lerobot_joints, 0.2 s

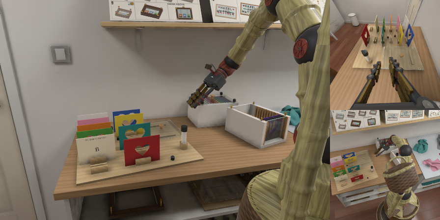R joints 23 19 22 88 48 75 49, 605 -25 178, 7 74 -67, 100 -9 0, 26. Torso joints 114. Base. Camera -204 584 487, 83 -46 -32, -48 -87 0
{"j1.pos": 22.7, "j2.pos": 18.9, "j3.pos": 22.4, "j4.pos": 88.3, "j5.pos": 47.6, "j6.pos": 75.0, "j7.pos": 49.1, "grip.pos": 20, "t1.pos": 114.4, "forward.pos": 0.0, "left.pos": 0.0, "turn_left.pos": 0.0}

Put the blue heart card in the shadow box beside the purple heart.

{"j1.pos": 18.0, "j2.pos": 20.7, "j3.pos": 21.9, "j4.pos": 86.2, "j5.pos": 50.5, "j6.pos": 72.3, "j7.pos": 52.2, "grip.pos": 20, "t1.pos": 114.4, "forward.pos": 0.2, "left.pos": 0.1, "turn_left.pos": 0.0}
